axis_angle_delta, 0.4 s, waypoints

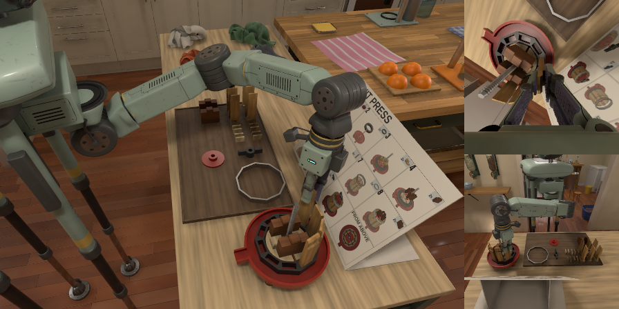R 633 -399 161, -9 -8 -99, 90 42 -11, 11. Base. Camera 301 -699 702, 30 64 -71, 91 -42 0

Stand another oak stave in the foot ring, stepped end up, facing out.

position: -0.8 -0.8 -1.1; rotation: 0.73 -0.69 0.01 5.8; gripper: 0.0
base: 0.0 0.0 0.0
